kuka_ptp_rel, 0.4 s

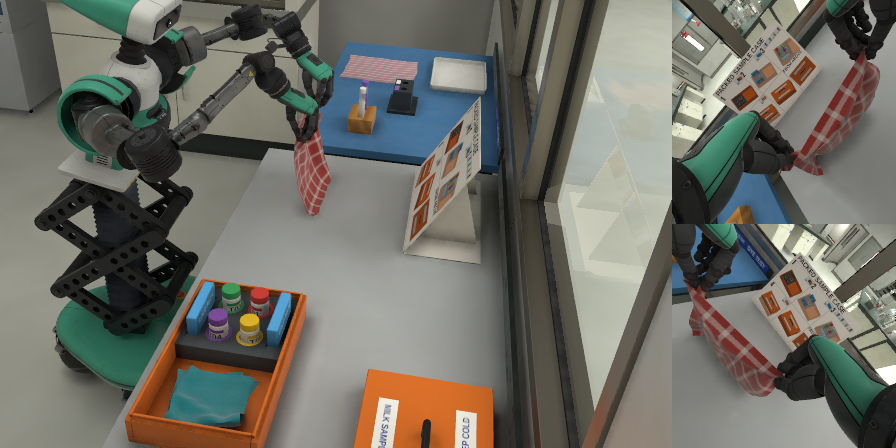R joints 108 45 -71 106 76 -83 40, 551 -103 234, 1 0 -100, 94 34 1, 0, tips 16 40 125, 22 51 126, 4 47 125, -13 47 121, -28 49 109. L joints 118 47 -83 106 81 -76 42, 549 102 229, 1 1 -100, -94 34 -1, 0, tips 14 -39 125, 21 -51 126, 4 -51 126, -13 -47 121, -27 -49 109. Torso joints 180. Base. Camera 852 -1653 1014, -11 83 -55, 99 16 4

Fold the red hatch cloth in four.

R: PTP_REL {A1 -1.68, A2 7.76, A3 -1.47, A4 15.99, A5 -1.15, A6 1.04, A7 8.85}
R: GRIP(0.1)
L: PTP_REL {A1 -0.36, A2 7.29, A3 -1.96, A4 15.87, A5 -2.84, A6 0.78, A7 9.23}
SET_torso({t1 -1.8})
